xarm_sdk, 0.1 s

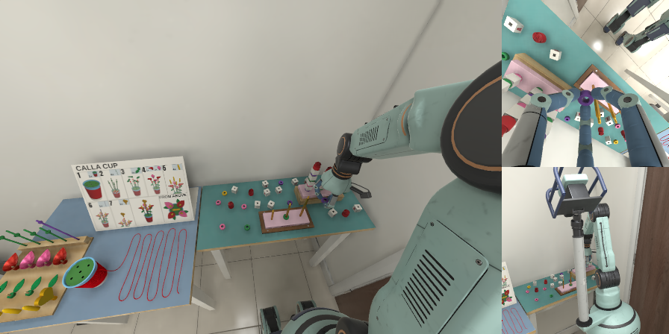R 362 -127 985, 0 0 -100, -18 98 0, 21, tips 0 -18 146, 17 9 146, -17 10 146. Base. Camera 52 199 1523, 69 -9 -72, -13 -99 0
arm.set_servo_cartesian([361.8, -127.1, 984.7, -179.8, 0.2, -169.8])
arm.set_gripper_position(129)
arm.move_thumb(0.0, -18.1, 146.1)
arm.move_index(16.5, 9.4, 146.2)
arm.move_middle(-16.6, 9.5, 146.5)
base.move(0.0, 0.0, 0.0)

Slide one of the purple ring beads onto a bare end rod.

arm.set_servo_cartesian([377.4, -92.8, 1008.7, -180.1, 0.0, -169.7])
arm.set_gripper_position(38)
arm.move_thumb(0.0, -14.8, 144.3)
arm.move_index(11.6, 7.1, 144.2)
arm.move_middle(-10.9, 6.1, 143.6)
base.move(-0.2, -0.2, 0.0)
